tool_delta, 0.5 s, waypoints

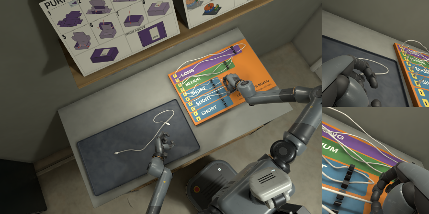R 319 1457 567, -13 99 -3, -20 0 98, 0, tips 18 38 108, 24 50 109, 6 45 63, -14 43 56. L -18 1425 243, 73 53 44, 60 -19 -77, 10, tips 17 -28 107, 26 -64 109, 6 -44 75, -13 -40 67. Base. Camera 1508, -5 96 29, 100 5 0

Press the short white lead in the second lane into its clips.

R497501500t501508496i500492495m500500500r500500500 L500500500500500500501t500500500i500500500m500500499r500500500 B500500500
